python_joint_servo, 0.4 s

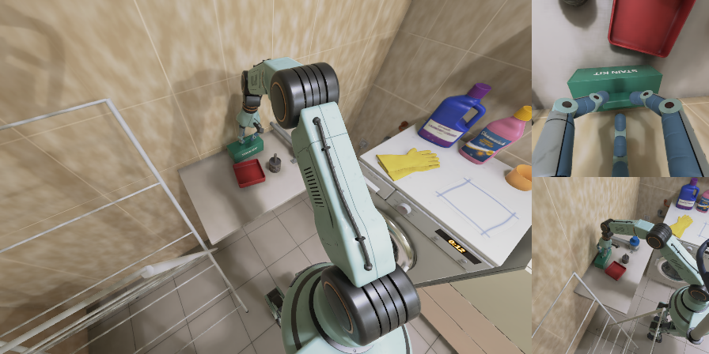R joints 9 44 67 13 57 -79, 639 -63 105, 12 15 -98, 43 88 19, 35, tips 0 -27 147, 21 12 146, -22 13 147. Torso joints 285. Base. Camera 37 173 667, 52 -29 -80, -49 -87 0
arm.servo_j([0.161, 0.761, 1.165, 0.223, 1.002, -1.385])
arm.gripper.move(0.035)
arm.move_thumb(0.000, -0.027, 0.147)
arm.move_index(0.021, 0.012, 0.146)
arm.move_middle(-0.022, 0.013, 0.147)
torso.move(0.285)
base.move(0.000, 0.000, 0.000)

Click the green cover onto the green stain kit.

arm.servo_j([0.175, 0.468, 1.609, 0.324, 0.700, -1.521])
arm.gripper.move(0.058)
arm.move_thumb(0.000, -0.037, 0.147)
arm.move_index(0.032, 0.019, 0.146)
arm.move_middle(-0.032, 0.019, 0.147)
